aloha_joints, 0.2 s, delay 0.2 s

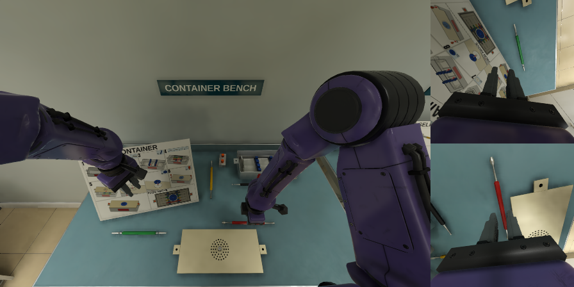R joints 134 -4 14 130 -53 -10 -14, 344 -165 879, 0 0 -100, -99 10 0, 22. L joints 160 -11 -5 123 32 -46 51, 421 249 1043, 0 0 -100, -82 57 0, 22. Torso joints 820. Base. Camera 131 -7 1537, 69 -6 -72, -9 -100 0
[2.795, -0.197, -0.089, 2.150, 0.554, -0.796, 0.886, 0.23, 2.344, -0.078, 0.244, 2.264, -0.924, -0.168, -0.239, 0.24, 0.820, 0.000, 0.000, 0.000]

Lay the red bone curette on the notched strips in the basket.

[2.794, -0.197, -0.089, 2.149, 0.554, -0.796, 0.886, 0.23, 2.300, -0.124, 0.226, 2.234, -0.933, -0.129, -0.233, 0.24, 0.820, 0.000, 0.000, 0.000]
